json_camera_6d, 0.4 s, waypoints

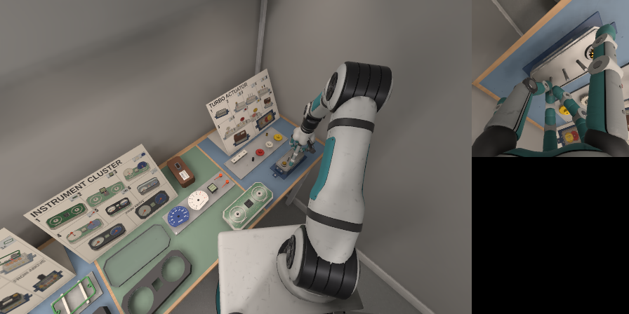R 311 -42 1029, -2 55 83, -70 -61 38, 1, tips 0 -8 145, 100 -32 140, 6 7 145, -5 7 146, -89 -29 145. Camera 1763, 0 -56 -83
{"arm": {"position": [0.311, -0.042, 1.029], "rotation": [-0.718, 0.574, -0.393, -0.695, -0.607, 0.385], "gripper": 0.001, "thumb": [0.000, -0.008, 0.145], "index": [0.100, -0.032, 0.140], "middle": [0.006, 0.007, 0.145], "ring": [-0.005, 0.007, 0.146], "little": [-0.089, -0.029, 0.145]}}

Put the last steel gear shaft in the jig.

{"arm": {"position": [0.311, -0.040, 1.032], "rotation": [-0.718, 0.574, -0.393, -0.695, -0.607, 0.385], "gripper": 0.000, "thumb": [0.000, -0.001, 0.141], "index": [0.100, -0.033, 0.140], "middle": [0.001, 0.000, 0.140], "ring": [0.000, 0.001, 0.142], "little": [-0.089, -0.029, 0.145]}}
